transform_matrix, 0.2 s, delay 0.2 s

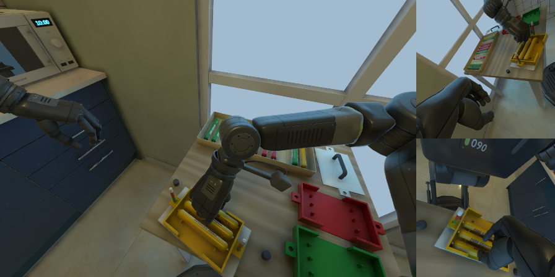R 300 -37 869, 11 -14 -98, -69 71 -17, 10, tips 15 29 124, 15 65 125, 7 44 67, -10 42 58, -22 41 53. L 447 301 992, 0 0 -100, -37 93 0, 17, tips 15 -30 124, 21 -63 125, 5 -63 125, -12 -63 122, -27 -65 109. Base. Head -3 35. Camera 159 -3 1273, 72 -5 -70, -6 -100 1
right matrix: -0.720 -0.686 0.108 0.300 -0.694 0.707 -0.135 -0.037 0.017 -0.172 -0.985 0.869; gripper: 0.010; thumb: 0.015 0.029 0.124; index: 0.015 0.065 0.125; middle: 0.007 0.044 0.067; ring: -0.010 0.042 0.058; little: -0.022 0.041 0.053
left matrix: -0.930 -0.368 0.002 0.447 -0.368 0.930 -0.002 0.301 -0.001 -0.003 -1.000 0.992; gripper: 0.017; thumb: 0.015 -0.030 0.124; index: 0.021 -0.063 0.125; middle: 0.005 -0.063 0.125; ring: -0.012 -0.063 0.122; little: -0.027 -0.065 0.109
base: 0.000 0.000 0.000
head: -0.060 0.614

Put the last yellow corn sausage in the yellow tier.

right matrix: -0.884 -0.462 0.073 0.356 -0.467 0.868 -0.166 -0.124 0.013 -0.181 -0.983 0.880; gripper: 0.011; thumb: 0.015 0.028 0.125; index: 0.015 0.064 0.125; middle: 0.006 0.044 0.073; ring: -0.010 0.041 0.064; little: -0.021 0.040 0.058
left matrix: -0.930 -0.368 0.001 0.447 -0.368 0.930 -0.001 0.301 -0.001 -0.002 -1.000 0.992; gripper: 0.018; index: 0.021 -0.063 0.126; middle: 0.004 -0.062 0.125
head: -0.058 0.612
